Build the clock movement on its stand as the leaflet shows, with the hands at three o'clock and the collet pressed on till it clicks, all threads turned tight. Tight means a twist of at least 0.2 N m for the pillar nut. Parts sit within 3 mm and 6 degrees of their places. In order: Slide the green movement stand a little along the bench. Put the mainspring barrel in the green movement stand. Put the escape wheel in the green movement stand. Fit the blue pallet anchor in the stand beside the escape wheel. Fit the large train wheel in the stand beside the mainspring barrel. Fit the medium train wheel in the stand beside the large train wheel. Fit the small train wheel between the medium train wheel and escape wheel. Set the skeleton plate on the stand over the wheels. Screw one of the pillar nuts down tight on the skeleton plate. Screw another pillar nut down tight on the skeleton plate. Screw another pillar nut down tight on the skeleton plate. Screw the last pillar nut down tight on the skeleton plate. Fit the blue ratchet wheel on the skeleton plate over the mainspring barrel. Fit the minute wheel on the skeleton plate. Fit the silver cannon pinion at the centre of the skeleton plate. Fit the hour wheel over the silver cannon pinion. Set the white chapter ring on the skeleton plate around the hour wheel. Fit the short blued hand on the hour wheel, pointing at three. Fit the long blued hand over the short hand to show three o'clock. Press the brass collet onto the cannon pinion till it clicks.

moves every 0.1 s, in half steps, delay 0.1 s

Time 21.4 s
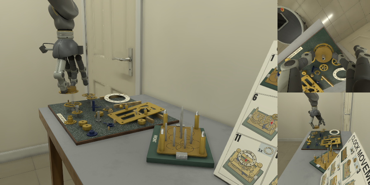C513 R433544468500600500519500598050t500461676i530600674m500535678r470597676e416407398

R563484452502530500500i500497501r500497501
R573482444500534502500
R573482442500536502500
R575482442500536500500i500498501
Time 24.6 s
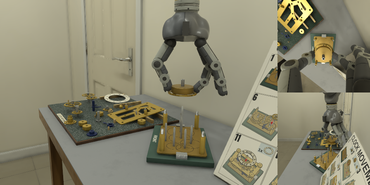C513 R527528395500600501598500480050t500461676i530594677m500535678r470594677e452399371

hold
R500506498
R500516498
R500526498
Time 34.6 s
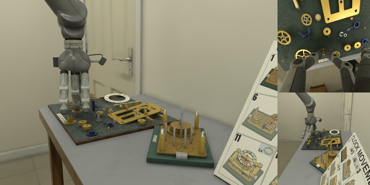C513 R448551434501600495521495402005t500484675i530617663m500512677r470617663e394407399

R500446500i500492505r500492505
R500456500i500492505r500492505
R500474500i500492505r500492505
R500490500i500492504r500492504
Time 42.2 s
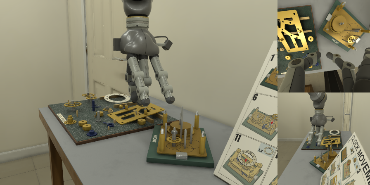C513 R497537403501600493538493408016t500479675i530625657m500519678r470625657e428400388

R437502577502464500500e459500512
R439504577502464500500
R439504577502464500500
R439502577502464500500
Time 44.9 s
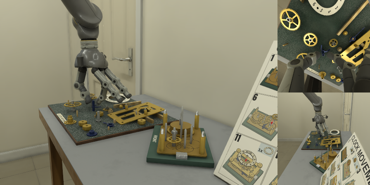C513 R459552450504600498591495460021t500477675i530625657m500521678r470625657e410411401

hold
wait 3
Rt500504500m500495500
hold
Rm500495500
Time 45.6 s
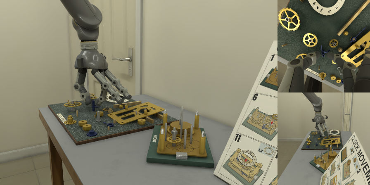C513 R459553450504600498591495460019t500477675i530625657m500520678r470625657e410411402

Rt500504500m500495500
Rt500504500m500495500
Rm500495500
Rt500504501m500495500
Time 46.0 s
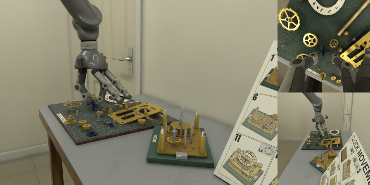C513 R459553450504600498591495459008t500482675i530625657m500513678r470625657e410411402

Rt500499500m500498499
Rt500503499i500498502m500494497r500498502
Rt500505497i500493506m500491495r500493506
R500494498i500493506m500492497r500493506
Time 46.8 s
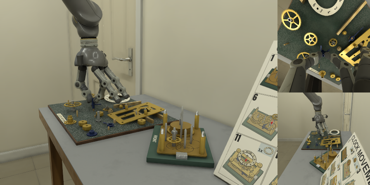C513 R459549450504600498591495459004t500484675i530615665m500511678r470615665e410409400

R500458500i500492505r500492505
R500474498i500493504r500493504
R500488500i500492504r500492504
hold
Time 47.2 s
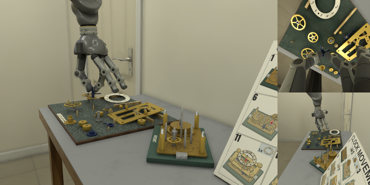C513 R459540450504600498591495459004t500484675i530604672m500511678r470604672e408404396

Ri500494503r500494503
Ri500494503r500494503
R503500495500502500500
R508498489500508500500
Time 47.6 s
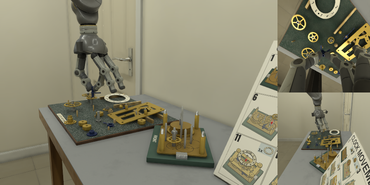C513 R459540450504600498591495459004t500484675i530598675m500511678r470598675e408404396

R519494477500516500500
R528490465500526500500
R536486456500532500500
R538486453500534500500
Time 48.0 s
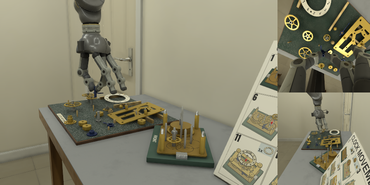C513 R463539446504600498586495449004t500484675i530595676m500511678r470595676e409403395

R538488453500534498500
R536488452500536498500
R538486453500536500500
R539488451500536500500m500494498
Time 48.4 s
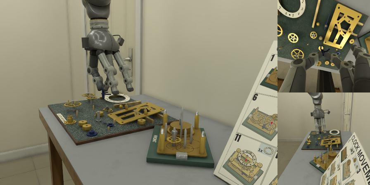C513 R471536435504600497569495428000t500485675i530595676m500508677r470595676e410400393

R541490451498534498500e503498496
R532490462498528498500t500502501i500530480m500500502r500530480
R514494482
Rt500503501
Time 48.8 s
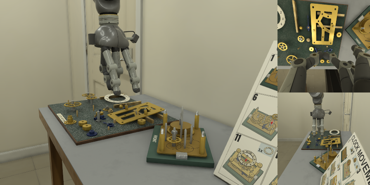C513 R479533425504600496549495413000t500486675i530601673m500507677r470601673e412399391

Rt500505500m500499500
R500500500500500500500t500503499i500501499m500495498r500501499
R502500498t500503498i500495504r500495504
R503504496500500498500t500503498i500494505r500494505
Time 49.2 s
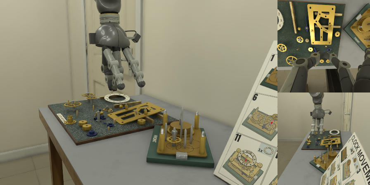C513 R479533425504600496547494412000t500488676i530624657m500508679r470624657e412399391

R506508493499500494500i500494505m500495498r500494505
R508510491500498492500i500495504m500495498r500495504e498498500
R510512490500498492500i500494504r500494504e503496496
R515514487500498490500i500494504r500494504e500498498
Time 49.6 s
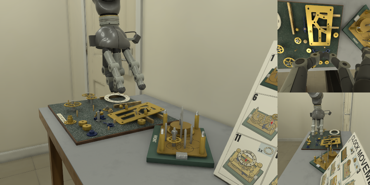C513 R481535424508600496548493412000t500488676i530617663m500507678r470617663e412399391

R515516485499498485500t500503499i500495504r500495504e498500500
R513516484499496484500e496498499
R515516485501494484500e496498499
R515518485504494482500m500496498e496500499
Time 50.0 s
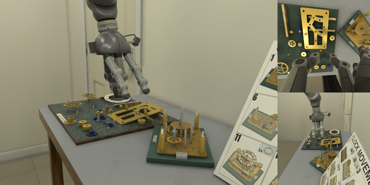C513 R484538420517598496549488413000t500487676i530612667m500507678r470612667e412398391

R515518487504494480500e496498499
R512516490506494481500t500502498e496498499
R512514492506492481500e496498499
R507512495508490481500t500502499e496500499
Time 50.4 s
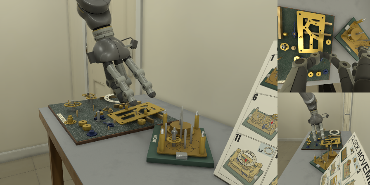C513 R488542417532595501551483416000t500487676i530611668m500507678r470611668e412398391

R502510498510490482500e494498499
R498508502512488482500
R495506505512486482500
R491504506513486484500e496500501
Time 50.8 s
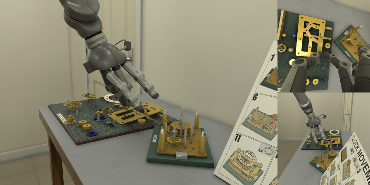C513 R489544418544589511556482419000t500487676i530611668m500507678r470611668e411398391

R484504509515486487500e498500500
R479500512517486489500e498498500
R475498513516486491500e498498500
R470498514516484493500e498498500
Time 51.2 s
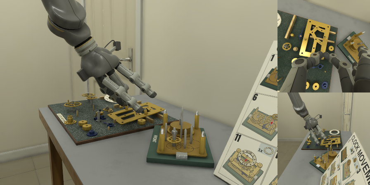C513 R485545421550582526563485424000t500487676i530611668m500507678r470611668e410398391

R469496514515484495500m500497499
R467494514515486497500e500498498
R465494511515486497500t500502499e498500502
R465496511515486499500e500502502
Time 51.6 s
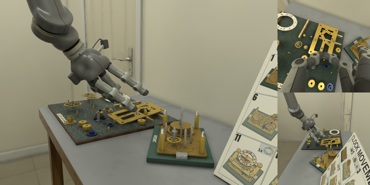C513 R478543424550577541571491430000t500487676i530611668m500507678r470611668e410397390

R467496510512488500500
R470494508510490500500
R474494507510492500500e500500500
R477496503508492502500
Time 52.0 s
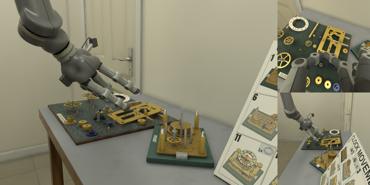C513 R471542426546573550576496435000t500487676i530611668m500507678r470611668e410397390

R483496503506494501500
R489496502504496501500
hold
hold
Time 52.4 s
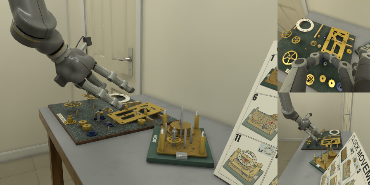C513 R467541427543571556579500439000t500487676i530611668m500507678r470611668e410397390

R500500500
hold
hold
R500512502t500501499i500501499m500498499r500501499e497514514
R498524502t500497500i500506496m500504500r500506496e501528525
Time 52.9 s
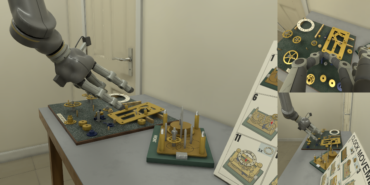C513 R467541427543571556579500439000t500487676i530611668m500507678r470611668e410397390

R497536504t500492500i500512491m500511500r500512491e506536532
R498542502502498500500t500491500i500512490m500514500r500512490e509542537
R500542502i500508493m500510500r500508493e507544536
R500536500500500500500e506538528
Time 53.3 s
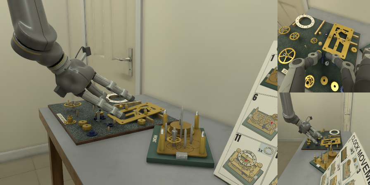C513 R467550428543571557580500440014t500480676i530622659m500518678r470622659e411405396

R500528500e506528520
R500518500e506520511
R500510498e503510505
Rt500501500m500499500e500502502
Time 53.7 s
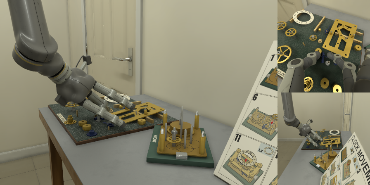C513 R467555428543571556580500439020t500477676i530624657m500520678r470624657e412412401

hold
hold
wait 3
R498500502t500504500m500496500
hold
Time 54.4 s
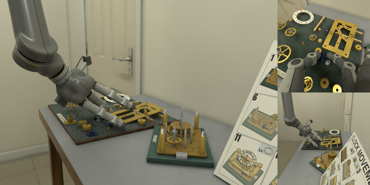C513 R467555428543571556580500439018t500478675i530624657m500520678r470624657e412412401

R498500502t500504500m500496500
R498500502t500504500m500496500
R498500502t500504500m500496500
R498498502t500504500m500496500
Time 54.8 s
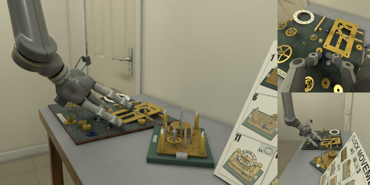C513 R466555428543571556580500439008t500483675i530624657m500514678r470624657e412412402

Rt500504500m500496500
R500498500t500504500m500496500
R500494500t500504500m500496500
R500488500t500501500m500498499
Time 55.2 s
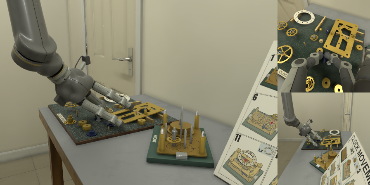C513 R466555428543571556580500439001t500487676i530624657m500511678r470624657e411411401

R500482498t500503498i500497503m500494497r500497503
R500474498t500506497i500493506m500489495r500493506
R500464500i500493506r500493506
R500458502t500507497i500492506r500492506e488460469
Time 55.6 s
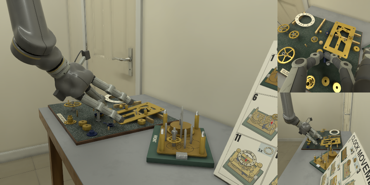C513 R466550428543571556580500440000t500488675i530620661m500509677r470620661e411407398

R500460500i500492506m500490496r500492506e488462469
R500464500i500492506r500492506e492466470
R502472500i500492505r500492505e495474476
R500482498i500492505r500492505e497484485
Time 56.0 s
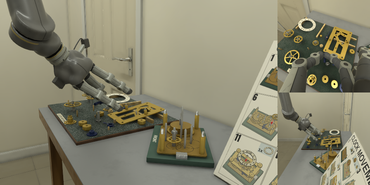C513 R466542428543571556580500439000t500488675i530611668m500509677r470611668e409399392

Ri500492505r500492505e499494494
R500498500i500492505r500492505
hold
hold
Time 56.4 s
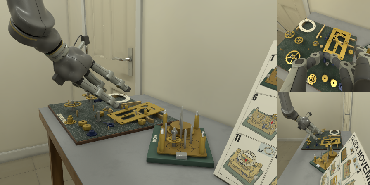C513 R466540428543571556580500439000t500488675i530600674m500509677r470600674e409396390

hold
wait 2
R500500500498496498500
R500500502495490495500
R500500502494486491500
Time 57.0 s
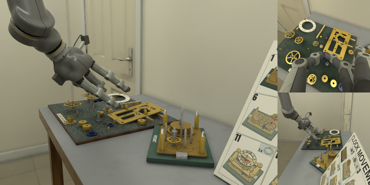C513 R466540428543571557580499440000t500488675i530599675m500509677r470599675e409396390

R500500502492484488500
R498500500489478485500
R500500500487474483500e484508509
R500500502488472481500
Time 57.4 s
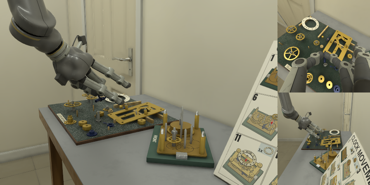C513 R466540429541571558587488452000t500488675i530599675m500509677r470599675e407397390

R497500504488472481500
R498500502488472481500
R498500502488472481500
R500500502490474480500
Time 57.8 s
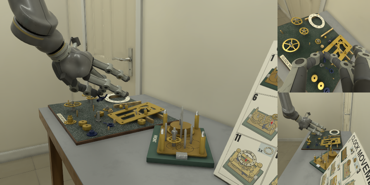C513 R465540429539571559592471474000t500488675i530599675m500509677r470599675e404399392

R498500502490472480500e477514512
R498500502488472481500
R498500502488472481500
R498500500490474480500
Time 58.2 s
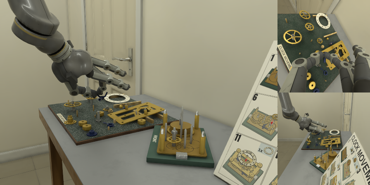C513 R465540430536570561590456497000t500488675i530599675m500509677r470599675e399402394

R498500502490474480500
R495498503490472480500e477514512
R498500502490472482500
R496500499490472482500
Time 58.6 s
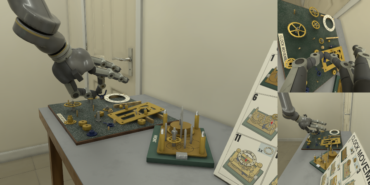C513 R464540430534570563579442522000t500488675i530599675m500509677r470599675e395405397

R498500500490474480500e477518512
R496500501490474480500
R496500501490472480500
R496500499492472480500
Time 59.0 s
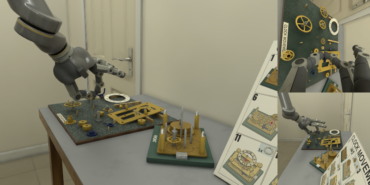C513 R463540431531570564565435540000t500488675i530599675m500509677r470599675e391408399

R496502499492474480500e477524512
R496502501492472480500
R494502501492472480500
R496504499492474480500e477526512
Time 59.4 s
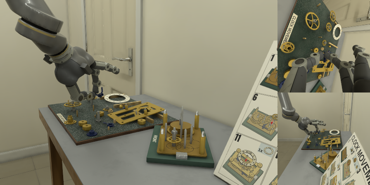C513 R462541431528570566543430556000t500488675i530599675m500509677r470599675e387412401

R496504499492474480500
R496504501492472478500
R494504501492472480500e479530512
R496506499494472480500
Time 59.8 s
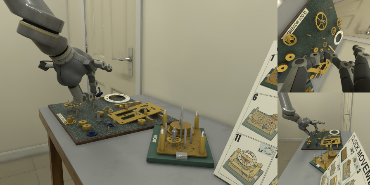C513 R461542431525570567515429569000t500488675i530599675m500509677r470599675e381420405

R494506499494472478500
R494506499494474478500
R494506499494474480500
R494506499494472480500e483534511
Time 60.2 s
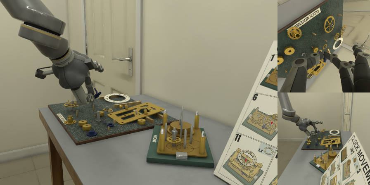C513 R460543431522570568492431572000t500488675i530599675m500509677r470599675e378425406

R494508499494472480500
R494508499494474478500
R494506499496474479500
R494506499496472479500e488536508
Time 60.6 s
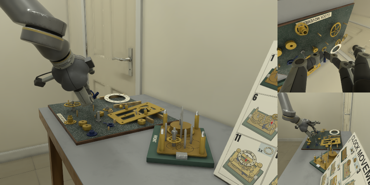C513 R458544431518570569466438571000t500488675i530599675m500509677r470599675e375432408

R495508497496472481500
R492508498496472481500
R492506498496472479500
R493506496496472479500e485540505
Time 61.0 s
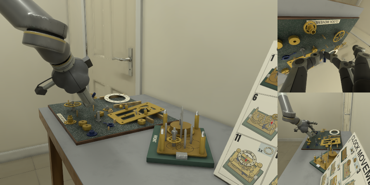C513 R457546430514570570443448563000t500488675i530599675m500509677r470599675e373439410

R493506496496474479500
R494506499498474479500
R492506498498472479500
R493506496498472479500
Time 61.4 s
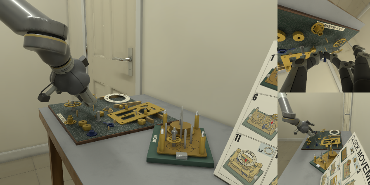C513 R455548430510569571421462548000t500488675i530599675m500509677r470599675e369448411

R493506496498474479500
R493506496498474479500e492534500
R493506496498472479500e494536501
R493504496500472480500e493530503
